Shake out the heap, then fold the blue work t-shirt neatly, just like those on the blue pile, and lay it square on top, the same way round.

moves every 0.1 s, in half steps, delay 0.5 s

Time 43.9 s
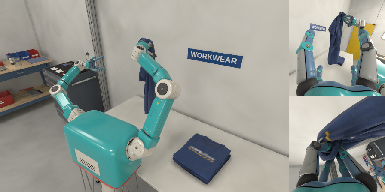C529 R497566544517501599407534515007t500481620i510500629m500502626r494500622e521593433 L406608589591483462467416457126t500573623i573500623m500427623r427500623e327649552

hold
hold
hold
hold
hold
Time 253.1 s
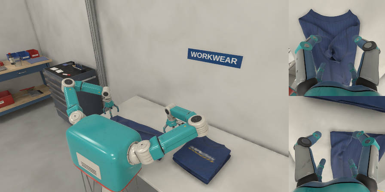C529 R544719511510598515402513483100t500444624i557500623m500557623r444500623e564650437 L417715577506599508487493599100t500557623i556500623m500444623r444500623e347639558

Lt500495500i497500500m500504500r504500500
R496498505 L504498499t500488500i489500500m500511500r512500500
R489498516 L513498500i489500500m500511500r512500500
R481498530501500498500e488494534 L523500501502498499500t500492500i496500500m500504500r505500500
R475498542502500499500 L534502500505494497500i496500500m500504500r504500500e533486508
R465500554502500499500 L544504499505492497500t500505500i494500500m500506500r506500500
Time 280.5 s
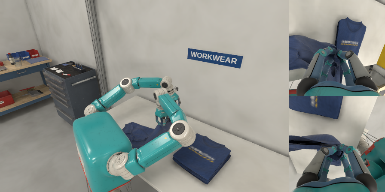C529 R521673472507600504402508482002t500495624i507500623m500510624r487500623e534631401 L549673515536593493592465518006t500505623i511500623m500485620r494500623e462636542

hold
hold
hold
hold
hold
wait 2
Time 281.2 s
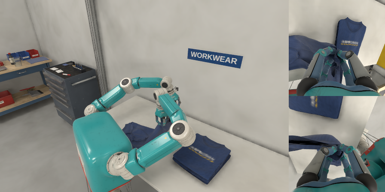C529 R521673472507600504402508482002t500495624i507500623m500510624r487500623e534631401 L549673515536593493592465518006t500505623i511500623m500485620r494500623e462636541

hold
hold
hold
hold
hold
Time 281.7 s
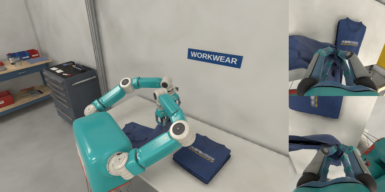C529 R521673472507600504402508482002t500495624i507500623m500510624r487500623e534631401 L549673515536593493592465518006t500505623i511500623m500485620r494500623e462636541

hold
hold
hold
hold
hold
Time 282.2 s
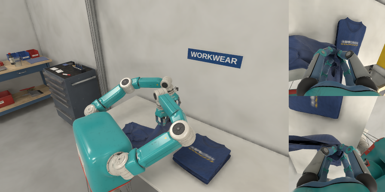C529 R521673472507600504402508482002t500495624i507500623m500510624r487500623e534631401 L549673515536593493592465518006t500505623i511500623m500485620r494500623e462636541

R501496496 L502496501501500496500
R504494495 L505494497500500494500
R509490492 L508490494498498491500
R514488489e498496487 L511488491497498489500
R517486486501500498500 L514486489498500485500
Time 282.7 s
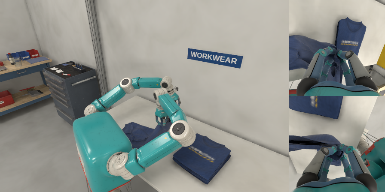C529 R521673472507600504402508482002t500495624i507500623m500510624r487500623e534631401 L549673515536593493592465518006t500505623i511500623m500485620r494500623e462636541

R517484486 L516484488498500485500
R516482488 L516484488498500485500
R517484486 L517486486498500485500
R516484488 L516486488498500485500
R514486489 L514486489498500487500
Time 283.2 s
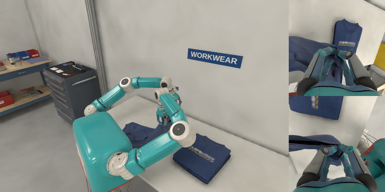C529 R523672471507600504402508483002t500495624i507500623m500510624r487500623e533631399 L551671513542590492590460520006t500505623i511500623m500485620r494500623e462636542

R511488491 L511488493499500489500
R506492493 L506492495500500492500
R503496497 L503496497
hold
R499498498
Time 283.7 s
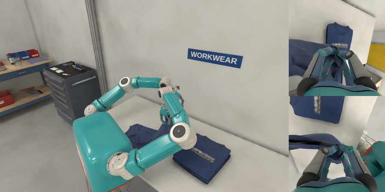C529 R528668468508600504402508482002t500495624i507500623m500510624r487500623e533631396 L555668510553585491584450520006t500505623i511500623m500485620r494500623e461635542

hold
hold
hold
hold
hold
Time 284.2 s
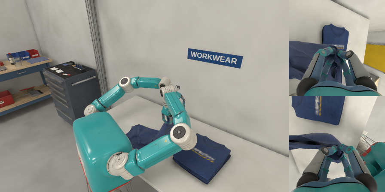C529 R530667467508600504402508482002t500495624i507500623m500510624r487500623e533631395 L557666509558581490580444521006t500505623i511500623m500486620r494500623e461635542

hold
hold
R493500502 L495500503499498502500
R490502505498500499500 L490502505501498504500
R482504511 L484504512502500507500
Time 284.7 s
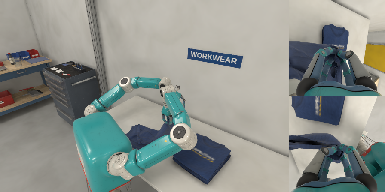C529 R530666467508600504402508483002t500495624i507500623m500510624r487500623e533631395 L558666509558581490580444521006t500505623i511500623m500486620r494500623e461635542

R476508516 L476508518503500511500
R466512521499500502500 L468512522504500516500
R461516524499500504500e496496528 L463514524502500520500
R459516525499500504500e493494529 L458516527502500521500
R456516527499500504500 L458518529504500520500
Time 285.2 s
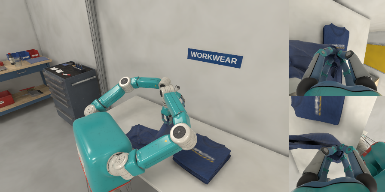C529 R529667467508600503402508482002t500495624i507500623m500510624r487500623e533631395 L557666509557582490581446521006t500505623i511500623m500486620r494500623e461634542

R456516528497500503500 L456518528502500520500
R456516528499500504500 L458516529501500517500e483494522
R456516528498500506500 L456518528501500517500
R456514527 L456516528501500517500
R458516527499500504500 L458518529501500517500
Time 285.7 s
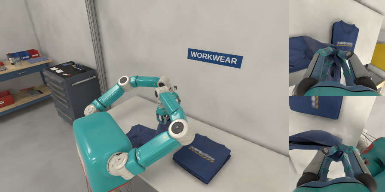C529 R521671473506600502402506482002t500495624i507500623m500510624r487500623e532630402 L548670515545589492588458520006t500505623i511500623m500486620r494500623e459634546

R459518525499500504500 L458520527502500515500
R459522525 L458520527500500513500
R459522525e486498533 L461522526501500511500
R460524523 L463524526502500509500
R462526522 L463528524500500508500
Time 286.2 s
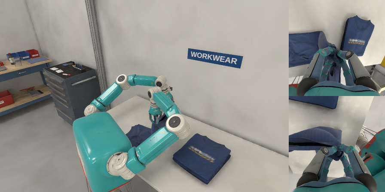C529 R510676481502600500402502482002t500495624i507500623m500510624r487500623e531630413 L537675523530595493594472519006t500505623i511500623m500485620r494500623e454633553

R464530523 L463530524500500508500
R463530524 L463530524502500509500
R464530523 L466528523500500506500
R465532521499500502500 L466530523499500504500
R465532521 L466532523
